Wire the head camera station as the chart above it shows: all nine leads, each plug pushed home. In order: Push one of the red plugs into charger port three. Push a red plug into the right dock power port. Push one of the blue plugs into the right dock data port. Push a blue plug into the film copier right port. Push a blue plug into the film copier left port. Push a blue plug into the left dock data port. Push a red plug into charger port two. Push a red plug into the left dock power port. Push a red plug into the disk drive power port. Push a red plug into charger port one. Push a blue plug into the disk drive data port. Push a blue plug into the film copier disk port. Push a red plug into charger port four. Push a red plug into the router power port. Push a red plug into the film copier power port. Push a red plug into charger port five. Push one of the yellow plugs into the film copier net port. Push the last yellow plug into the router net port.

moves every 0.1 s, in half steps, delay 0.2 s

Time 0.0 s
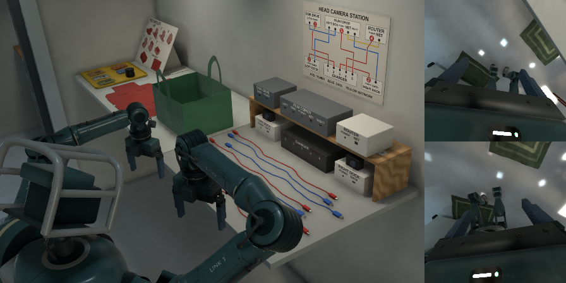C527 R477676487500600501585500448110e516634424 L429697583500600500585500447111e361654552

hold
R500496500 L500496500
R500488500e500488500 L500488500e500488500
R500478500e500476500 L500478500e500476500
R500470500e500466500 L500468500e500466500
R500460500e500462500 L500460500e500462500
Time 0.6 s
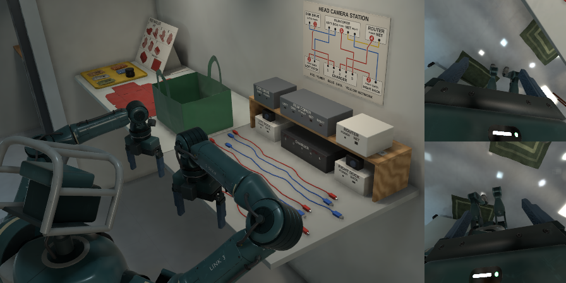C527 R477674487500600501585500448110e516633424 L429695583500600500585500447111e361653552

R500450500e498458501 L500450500e502458499
R500452500e498460501 L500452500e502458499
R500456500e500460500 L500456500e502458499
R500462500e500460500 L500462500e500460500
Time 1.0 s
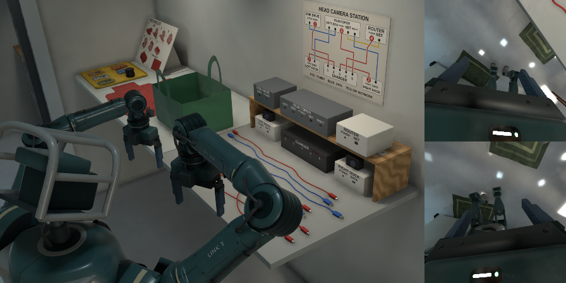C527 R477666487500600501585500448110e516625424 L429687583500600500585500447111e361644552

R500460500e500460500 L500460500e500460500
R500462500e500462500 L500462500e500462500
R500462500e500462500 L500460500e500462500
R500462500e500462500 L500462500e500462500
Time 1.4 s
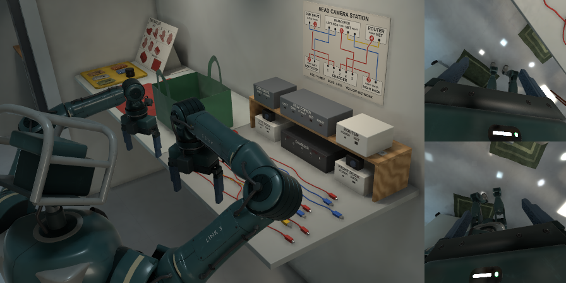C527 R477655487500600501585500448110e516616424 L429676583500600500585500447111e361635552

R500464500e500462500 L500466500e500464500
R500462500e500462500 L500462500e500462500
R500464500e500462500 L500464500e500462500
R500464500e500462500 L500464500e500462500
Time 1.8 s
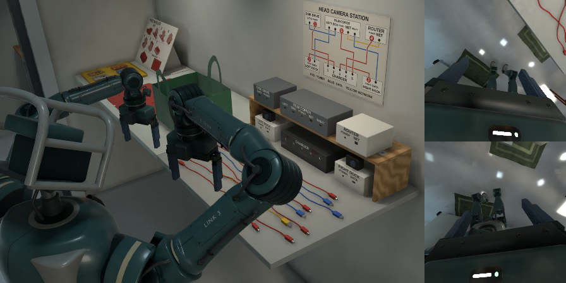C527 R477647487500600501585500448110e516607424 L429667583500600500585500447111e361626552

R500464500e500462500 L500462500e500462500
R500460500e500462500 L500460500e500462500
R500462500e500462500 L500464500e500464500
R500462500e500462500 L500464500e500462500
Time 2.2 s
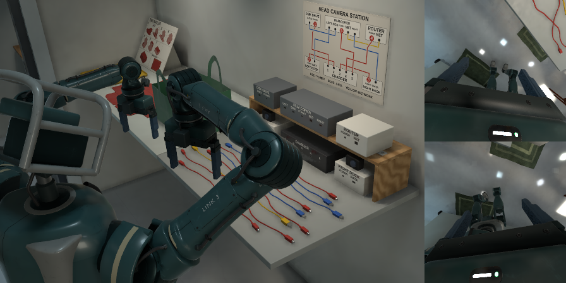C527 R477638487500600501585500448110e516599424 L429659583500600500585500447111e361618552

R500464500e501462502 L500464500e500462500
R500466500e503462501 L500464500e498462501
R500472500e502462499 L500472500e497464502
R500484500e502476499 L500484500e498476501
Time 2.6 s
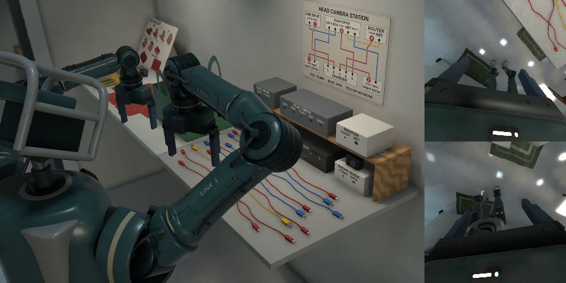C527 R477630487500600501585500448110e516590424 L429650583500600500585500447111e361609552

hold
hold
hold
hold
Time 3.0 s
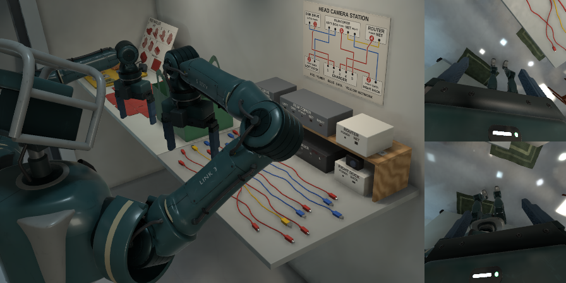C527 R477627487500600501585500448110e516585424 L429648583500600500585500447111e361604552

hold
L500498500
B504502498
B510506494
B516511489
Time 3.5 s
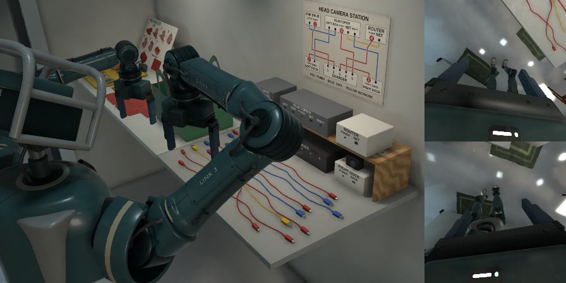C527 R477627487500600501585500448110e516585424 L429647583500600500585500447111e361604552

B522515485
B528518482
B534521479
B539525476
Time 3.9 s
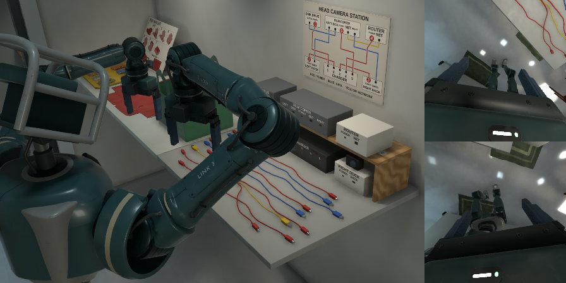C527 R478627494500600501583500444110e516585428 L434647592500600500583500444111e364604561

B543528472
B546529470
B550531468
B554533466
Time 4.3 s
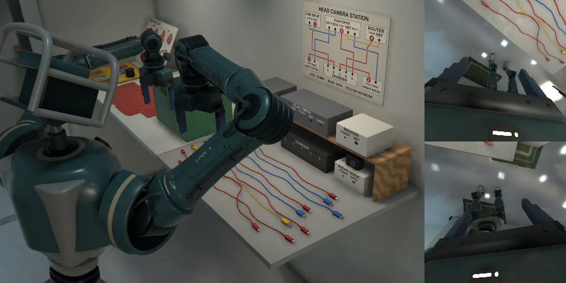C527 R481627507500600501579500439110e514585440 L444647608500600500579500438111e373604584

B556534465
B556535464
B557535464
B557535464
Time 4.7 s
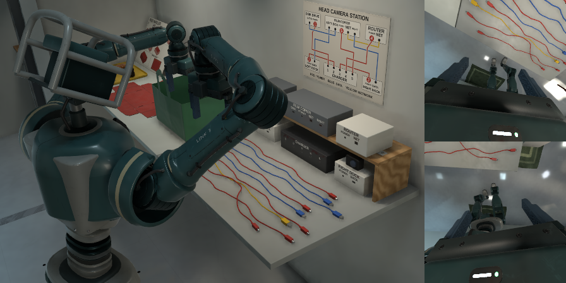C527 R490627528501600501571500430110e514585456 L464648633500600500571500430111e389604614

B555534465
B553533465
B552532466
B548530469
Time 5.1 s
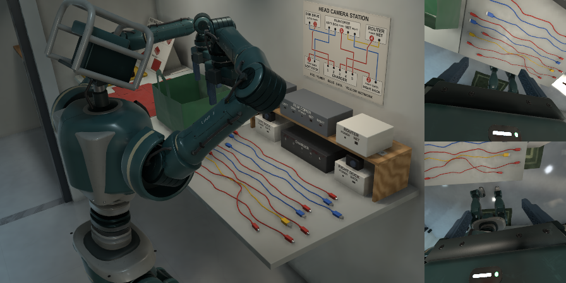C527 R498627545501600501564500423110e516585473 L483648652500600500564500423111e409604644

B545528472
B540526475
B536523477
B531520480
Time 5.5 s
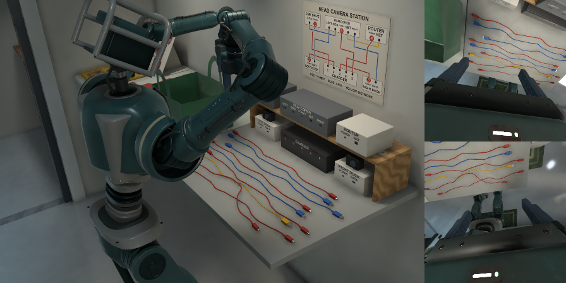C527 R510627563501600501556500417110e519585487 L506648670500600500555500417111e429604668

B526516483
B519513487
B512508492
B507504496
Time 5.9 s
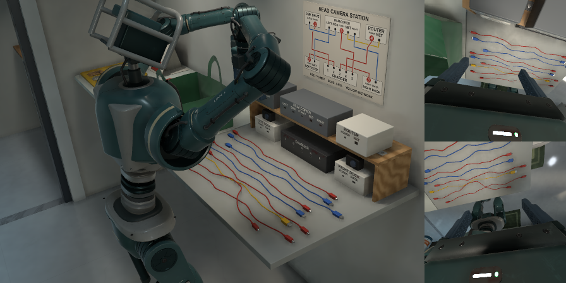C527 R517627572501600501551500414110e522585497 L520648680500600500550500413111e444604683

hold
hold
hold
hold
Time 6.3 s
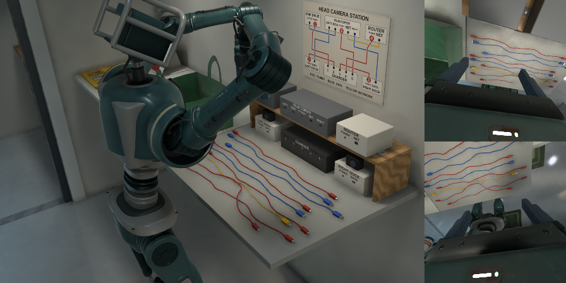C527 R518627573501600501550500413110e523585499 L522647681500600500549500413111e448604686

hold
hold
hold
hold
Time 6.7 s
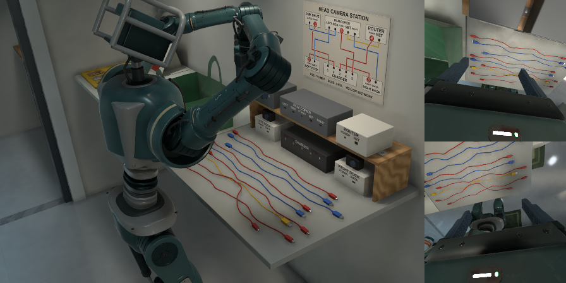C527 R518627573501600501550500413110e522585499 L522647681500600500549500413111e447604686

hold
L503500501501502497500
L507500501502508495500
L514500501504514491500
L519500501507518487500
L524498503506522483500
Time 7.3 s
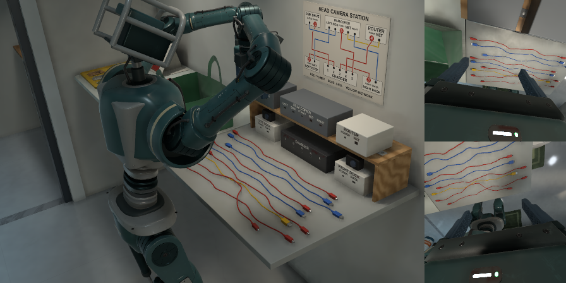C527 R518627573501600501550500413110e523585499 L523647681503600501545500411111e447604686

L530496501509528479500e492514511
L535492501513534474500e489516513
L541484500516538471500e484516513
L546474497520542466500e487518514
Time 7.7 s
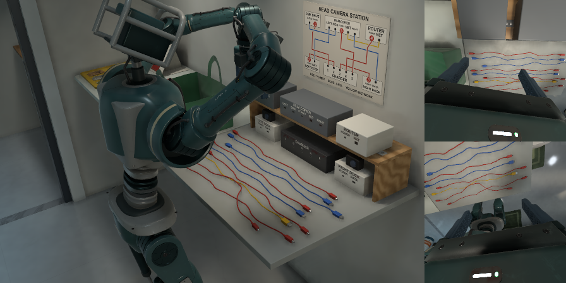C527 R518627573501600501550500413110e523585499 L529647681518598505527500404111e446606688

L548464496527546462500e484520516
L550452495531550457500e479520516
L550440491536552453500e479520516
L550428486541552450500e475520516
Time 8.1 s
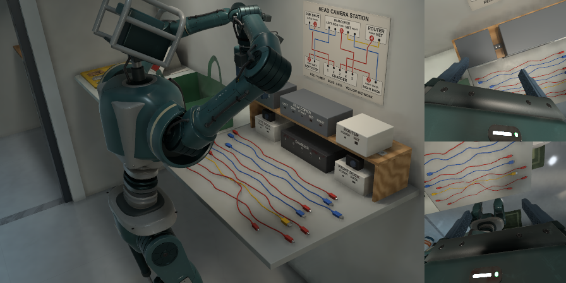C527 R518627573501600501550500413110e523585499 L539640680547588511495515401111e443610691

L543426483543550449500e476522515
L537432480542544452500
L531444478537538455500
L528460480527532458500e479518512
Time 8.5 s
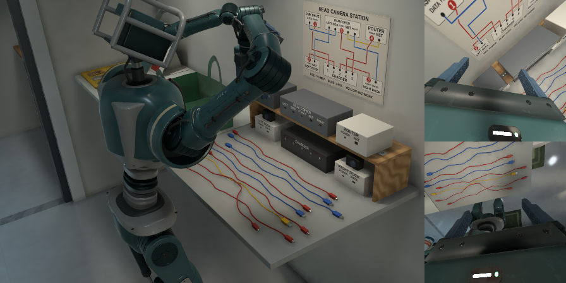C527 R518627573501600501550500413110e522585499 L549624677580560509471550418111e438614694

L523480480518528463500e481516511
L519492480513528465500e484516509
L516494480513526465500e488516507
L511490478516526463500e490516506
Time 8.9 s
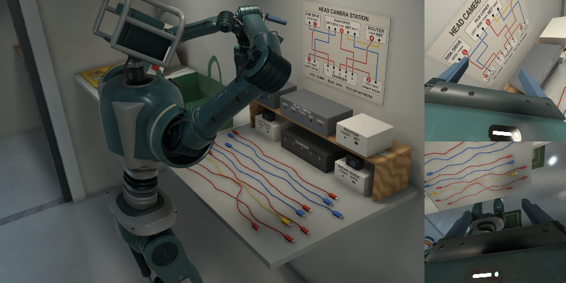C527 R518627573501600501550500413110e523585499 L555617672595532496473573438111e434618697

L504482470523526460500e487510505
L497470461534528454500
L489464442545532454500
L482470430554534457500
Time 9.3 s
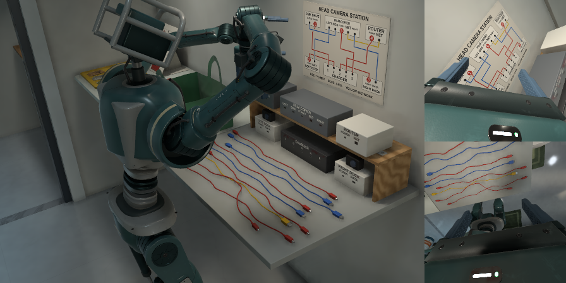C527 R518627573501600501550500413110e522585499 L557614666598504479486588455111e431621698

L477480421555534458500e508496498
L469496415557536462500e509506500
L461520414559540470500e508502498
L453538416561542473500e505494497
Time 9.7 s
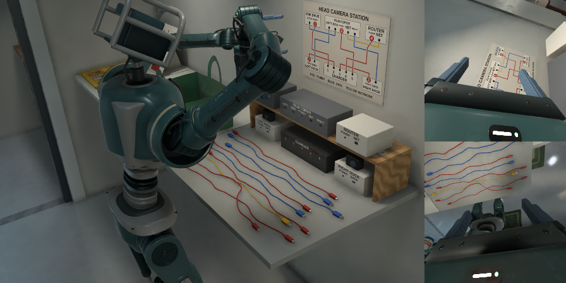C527 R518627573501600501550500413110e522585499 L552608650587486452512599494111e432621698

L447556422563544477500e505494497
L441570430564546478500e510496497
L438588445565546482500e505494497
L433598462567546485500e505492497
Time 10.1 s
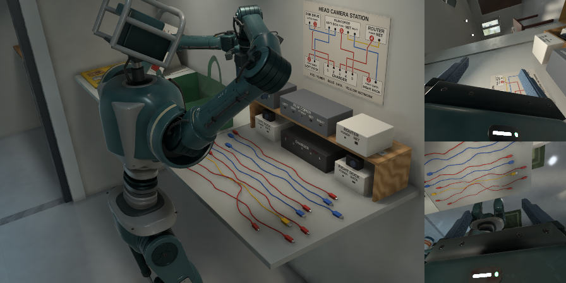C527 R518627573501600501550500413110e522585499 L541618632564501423537587532111e433620697

L428604478570546486500e501490497
L428606499571548488500e501488497
L431606520571548492500e503488496
L436602538569544496500e503488496
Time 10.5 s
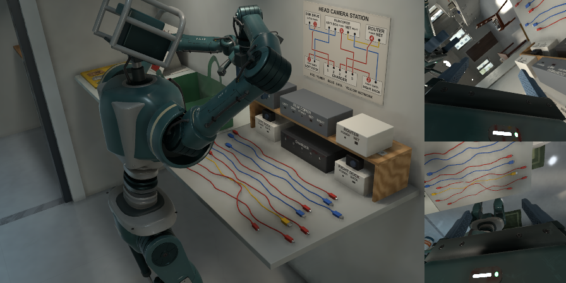C527 R518627573501600501550500413110e523585499 L527638625540533414559562551111e434619697

L439594555566542500500e501490497
L445582570565540503500e501488497
L452568579562538505500e503488496
L456556586561534507500e501490497
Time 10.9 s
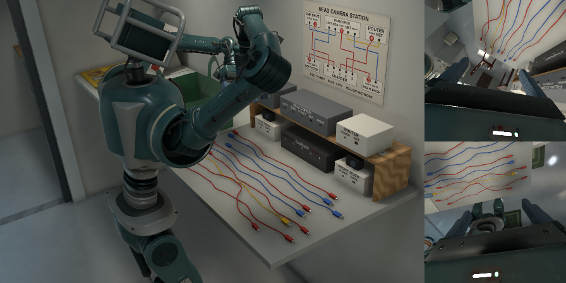C527 R518627573501600501550500413110e523585499 L511663635512577437582528550111e434617697

L461544590558530509500e501490497
L466530592553526509500e501490497
L472518589551522510500e501492497
L475506583549520510500e501492497
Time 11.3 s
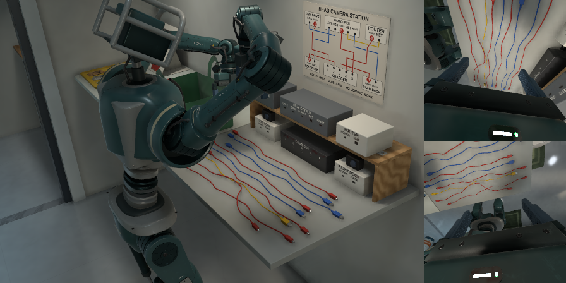C527 R518627573501600501550500413110e523585499 L502674655497597476592512536111e434615696

L479498578544516510500e501492497
L482494571540514510500e501492497
L484490562535512510500e501494497
L486484553532508508500e501494497
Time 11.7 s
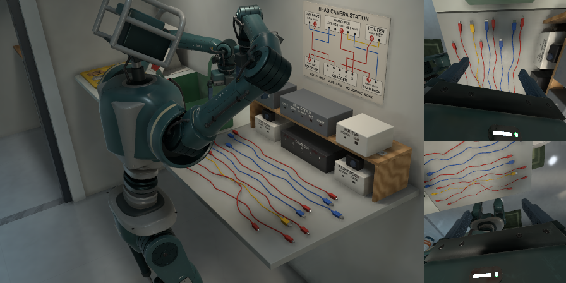C527 R518627573501600501550500413110e523585499 L496675674489599513596507526111e433613696

L489484547529506507500e500498500
L492486539524504505500
L494488531519504505500
L495488524514504504500
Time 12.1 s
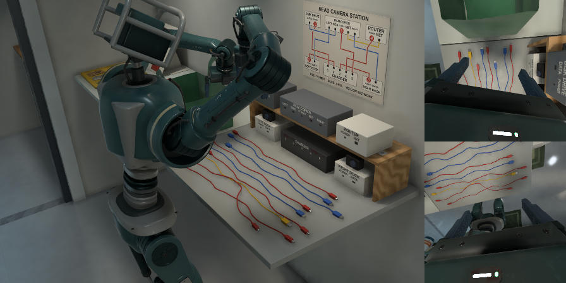C527 R518627573501600501550500413110e522585499 L494672685485592536597507522111e433612695

L495490516509502504500
L496494509505500502500
hold
hold
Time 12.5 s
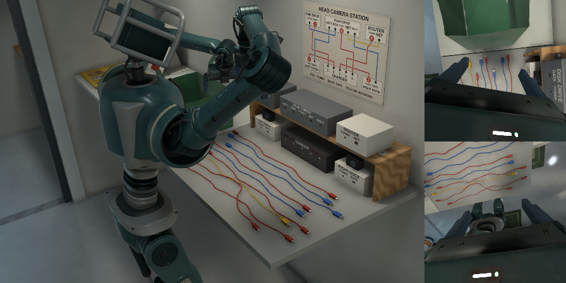C527 R518627573501600501550500413110e523585499 L493670690483588545598508521111e433611695

hold
R514518501500500500460 L503510505500500500460
R532540500500502500460 L507522512500500500460
R551560501499512494460 L510534517503498501460
R561572503496524489460e515516503 L510538522503496501460
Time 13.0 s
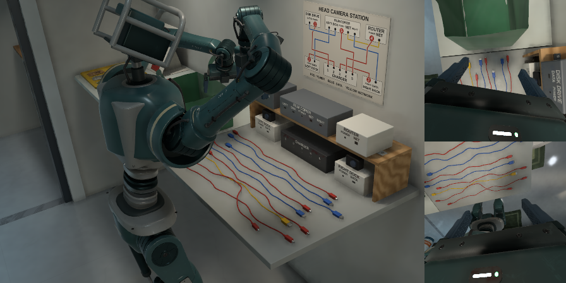C527 R519628573501600501550500413106e523586499 L493670691483587546598508521106e433612695

R564576501497534486460e511510508 L509540525502494499460
R564576501495540482460 L510542526503492498460
R564576499495542482460 L509542525503492498460
R564576501497542481460 L511542524503492498460
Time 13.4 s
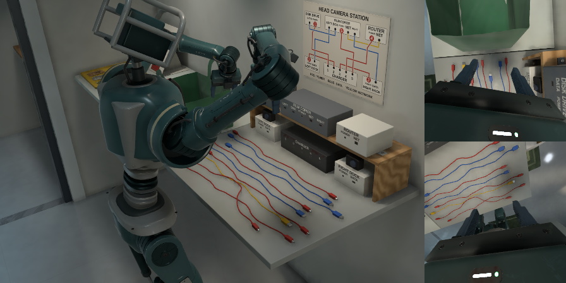C527 R530641574506600498538496408074e527590499 L495677695482587546597508523075e435615696

R564576501496542480500 L512542521504492500500
R564578499496542480500e527526536 L511544519504492500500
R564576501497540481500e531534535 L511544517503492498500
R564574501495540482500e535546538 L511544517503492498500
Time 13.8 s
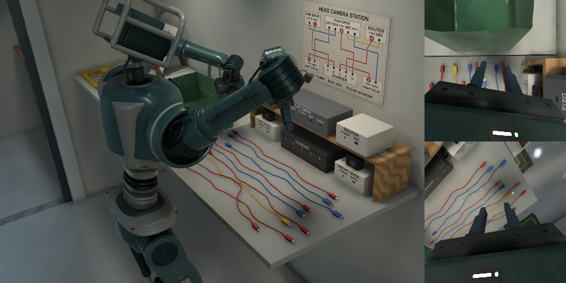C527 R546660573519598489501489401034e531593506 L497688701479585548595506530034e439620695

R562574500494542481500e533548543 L511542517503492498500
R562576500496542480500e531554540 L513544516503492498500
R558578502497540481500e528554546 L512544514504492500500
R555580504497540481500e524560548 L513544511504492500500
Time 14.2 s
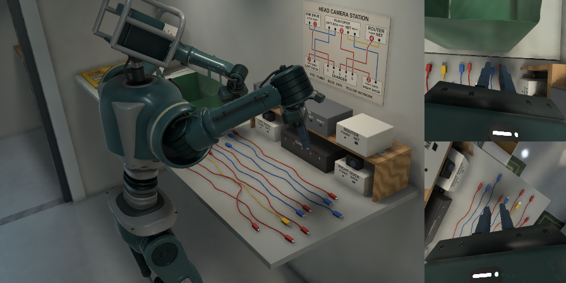C527 R560677573527594478468487406021e539602514 L500698704477584548593504537021e444625694

R551582506497540481500e522568552 L513544511503492498500
R545584507495540482500 L515544510503492498500
R540588510494542481500 L515546510503492498500
R534586511497540481500e505580559 L512544509503494498500
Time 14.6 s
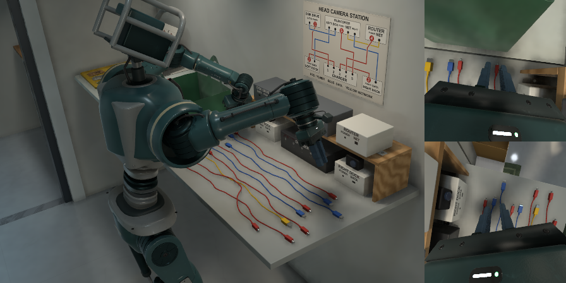C527 R573695574530589466439490421021e544616525 L503708707474583549590503543021e450631692

R525574511497534483500e500576546 L511536508503494498500
R518556508498526488500 L509526504
R513536507498516492500 L505518502502498499500
R506520503500508496500 L501512502
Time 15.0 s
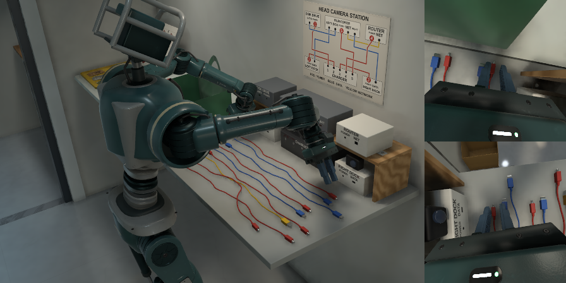C527 R580712576529584455420496441021e546632538 L505716709473582550588501547021e455637689

R503510501501504497500 L501504502
R501504502
hold
hold
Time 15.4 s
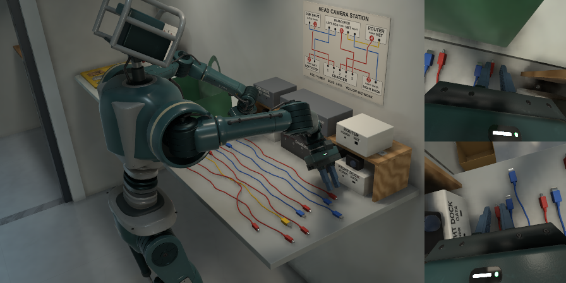C527 R582719577528582450413500450021e545637542 L507720710472582550587500549021e456639688

L500500500
hold
R500502500 L500502500
R496508505 L495510498499498503500
R492516507 L489518497
R494522506 L492524498
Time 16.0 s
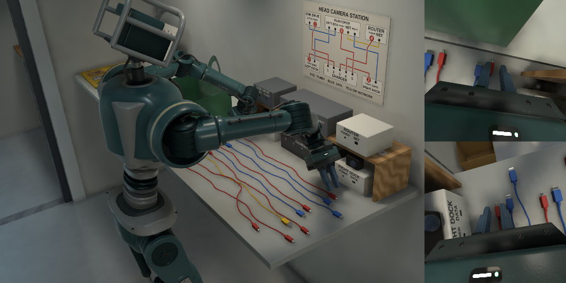C527 R582720577528582451413500450021e545637543 L507720710472582550587500549021e456639688

R498524501 L497526499
R500522500 L500524500
R500518500 L500518500
R500510500 L500510500
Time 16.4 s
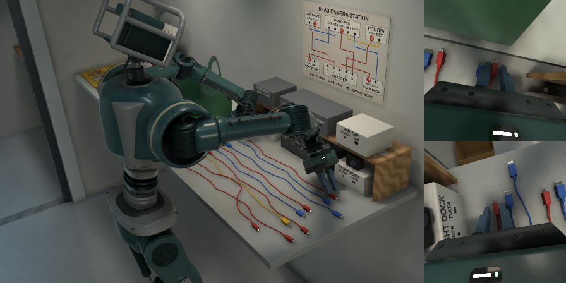C527 R581724578528582451413500450021e544640544 L505725709471582550587501550021e457642688

hold
L500500500
R500500500500500500479 L500500500500500500479
hold
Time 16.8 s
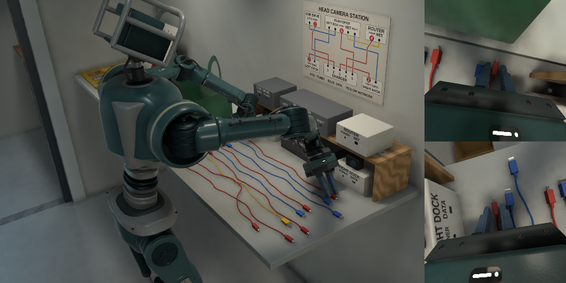C527 R581727578528582450413500450021e544642545 L505728709471582550587501550021e457643687

hold
hold
hold
hold
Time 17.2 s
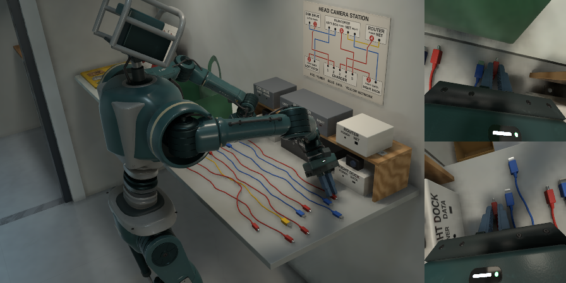C527 R581727578528582450413500450011e544642545 L505728709471582550587501550011e457643687

R496492500 L494476490
R491484500500498500500 L491452475500502500500
R485474502502486499500 L490430457500514500500
R480470502500472500500 L493420442500528500500
R480468502500462500500 L508428427500538500500
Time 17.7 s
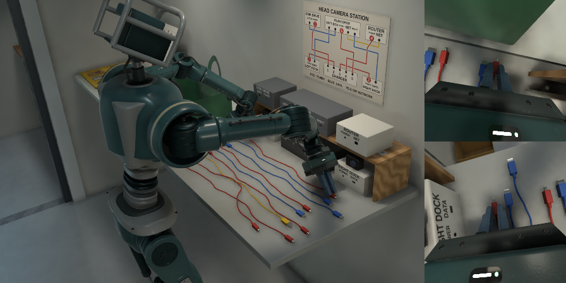C527 R580725578529582451413500450011e544640544 L504722707471582550587501549011e455640689

R481470503500456500500e507470459 L523448414498544501500
R483470503498452501500e507482455 L540470407499548503500
R484468504498452501500 L551488403501548502500
R483468507500452500500 L556496403500548500500
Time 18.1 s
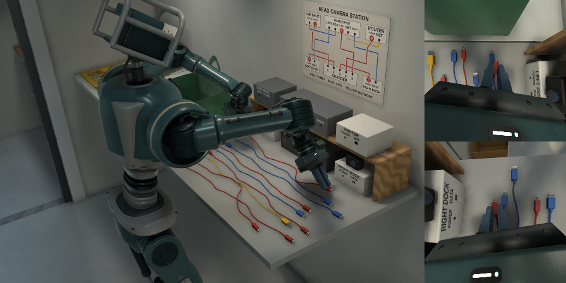C527 R576719579540582459427501431011e546633537 L505708694484582555596500528011e452629691

R482470508500452500500 L557500404497548499500
R489480513500454500500 L558502406497548499500
R498492522501454502500e500496468 L557502404500548500500
R511506524501452502500e501516470 L559502403500548500500
